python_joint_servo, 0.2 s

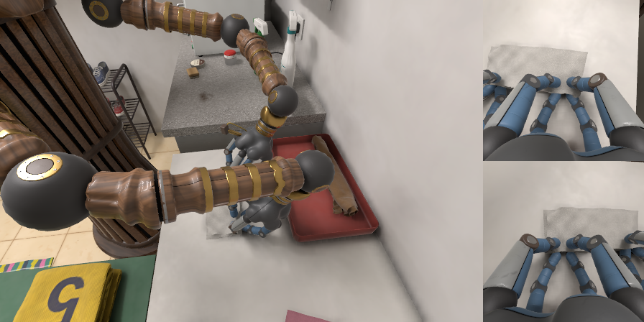R joints 21 82 -99 59 104 -107 -28, 701 -169 846, -54 -9 -84, 30 91 -29, 24, tips 0 -23 179, 21 0 178, 0 21 178, -21 0 178. L joints 27 77 -95 83 110 -81 35, 631 -18 845, -42 -34 -84, -89 36 29, 24, tips 0 22 179, 21 0 178, 0 -21 178, -21 0 177. Torso joints 265. Base. Camera 834 -444 1419, -26 62 -74, 94 33 -5
right.servo_j([0.372, 1.433, -1.733, 1.034, 1.813, -1.864, -0.488])
right.gripper.move(0.024)
right.move_thumb(0.000, -0.023, 0.179)
right.move_index(0.021, 0.000, 0.178)
right.move_middle(0.000, 0.021, 0.178)
right.move_ring(-0.021, 0.000, 0.178)
left.servo_j([0.473, 1.346, -1.653, 1.452, 1.925, -1.413, 0.615])
left.gripper.move(0.024)
left.move_thumb(0.000, 0.022, 0.179)
left.move_index(0.021, 0.000, 0.178)
left.move_middle(0.000, -0.021, 0.178)
left.move_ring(-0.021, 0.000, 0.177)
torso.move(0.265)
base.move(0.000, 0.000, 0.000)

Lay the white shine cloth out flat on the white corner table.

right.servo_j([0.368, 1.434, -1.732, 1.026, 1.813, -1.866, -0.490])
right.gripper.move(0.029)
right.move_thumb(0.000, -0.024, 0.179)
right.move_index(0.024, 0.000, 0.179)
right.move_middle(0.000, 0.024, 0.179)
right.move_ring(-0.024, 0.000, 0.179)
left.servo_j([0.476, 1.345, -1.648, 1.448, 1.928, -1.415, 0.608])
left.gripper.move(0.030)
left.move_thumb(0.000, 0.025, 0.179)
left.move_index(0.025, 0.000, 0.179)
left.move_middle(0.000, -0.024, 0.179)
left.move_ring(-0.024, 0.000, 0.179)
